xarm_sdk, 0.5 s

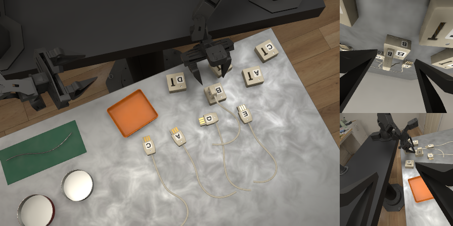R 317 -147 257, -25 85 -46, 96 29 1, 66. L 342 182 60, 62 8 -78, -13 99 0, 66. Camera 705 -3 1096, -27 4 -96, 22 98 -2
right.set_servo_cartesian([316.8, -147.5, 257.5, 179.0, -62.8, 107.6])
right.set_gripper_position(850)
left.set_servo_cartesian([341.7, 182.3, 59.9, -179.7, 38.5, -172.3])
left.set_gripper_position(850)

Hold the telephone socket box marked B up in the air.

right.set_servo_cartesian([316.9, -147.3, 257.5, 179.0, -62.7, 107.5])
left.set_servo_cartesian([360.6, 181.4, 23.2, -179.5, 37.8, -172.5])
